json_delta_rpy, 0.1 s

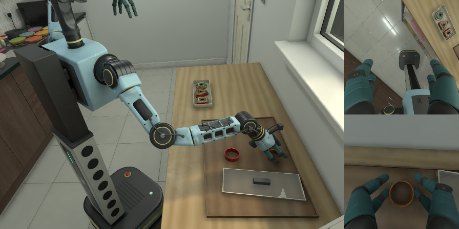R 389 -742 42, 44 -47 -76, -73 -68 0, 50, tips 19 -33 131, 19 33 131, -19 34 131, -19 -34 131. L 437 167 477, 0 0 -100, 0 -100 0, 112, tips 19 66 131, 19 -66 131, -19 -66 131, -19 66 131. Base. Camera -335 -932 775, 54 59 -60, 68 -73 -10

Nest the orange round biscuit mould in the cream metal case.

{"right": {"position": {"x": 0.0, "y": -0.4, "z": 8.8}}}
